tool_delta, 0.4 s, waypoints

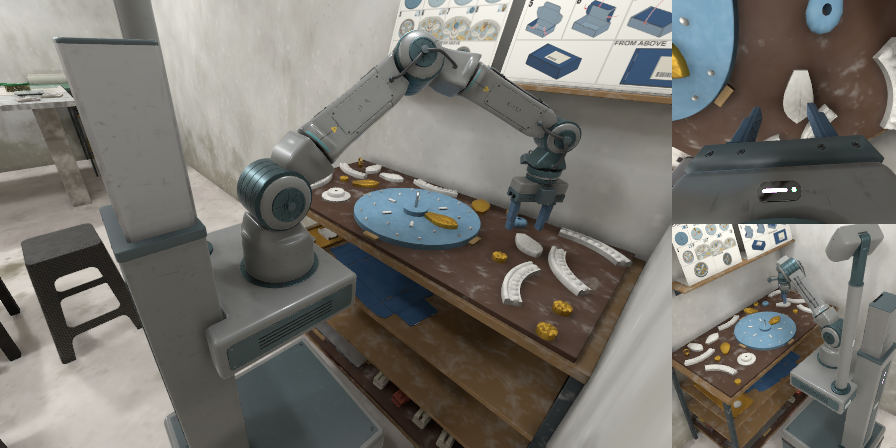R 484 380 696, 0 100 0, 100 0 2, 65. Base. Camera 458, 1 49 87, 100 -2 0

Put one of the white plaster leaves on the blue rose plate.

R487523508500501512500 B500500500
